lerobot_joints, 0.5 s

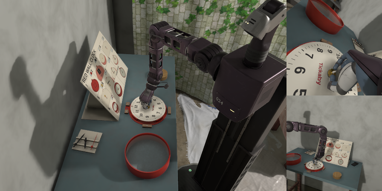R joints -6 89 -82 95 77 34 -9, 172 -421 28, 0 0 -100, 94 34 0, 7, tips 12 24 91, 15 51 92, 5 37 57, -8 35 51, -18 34 46. Torso joints 887. Base. Camera 756 320 1092, -42 -56 -72, -81 59 1
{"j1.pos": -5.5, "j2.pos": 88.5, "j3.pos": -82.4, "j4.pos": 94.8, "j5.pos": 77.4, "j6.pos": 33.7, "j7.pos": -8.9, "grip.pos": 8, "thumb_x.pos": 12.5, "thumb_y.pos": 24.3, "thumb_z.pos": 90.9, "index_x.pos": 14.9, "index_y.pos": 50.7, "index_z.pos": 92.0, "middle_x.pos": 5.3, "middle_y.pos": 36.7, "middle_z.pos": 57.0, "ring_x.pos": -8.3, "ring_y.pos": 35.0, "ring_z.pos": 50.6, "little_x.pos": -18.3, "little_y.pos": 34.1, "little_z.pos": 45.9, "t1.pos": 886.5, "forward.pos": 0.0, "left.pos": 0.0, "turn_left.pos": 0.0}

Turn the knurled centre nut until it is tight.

{"j1.pos": -7.7, "j2.pos": 88.0, "j3.pos": -82.5, "j4.pos": 103.5, "j5.pos": 113.9, "j6.pos": 41.3, "j7.pos": -23.5, "grip.pos": 0, "thumb_x.pos": 16.7, "thumb_y.pos": 40.4, "thumb_z.pos": 82.0, "index_x.pos": 18.0, "index_y.pos": 34.4, "index_z.pos": 82.8, "middle_x.pos": 5.3, "middle_y.pos": 36.7, "middle_z.pos": 55.4, "ring_x.pos": -8.3, "ring_y.pos": 34.9, "ring_z.pos": 49.8, "little_x.pos": -18.3, "little_y.pos": 34.2, "little_z.pos": 44.8, "t1.pos": 886.4, "forward.pos": 0.0, "left.pos": 0.0, "turn_left.pos": 0.0}
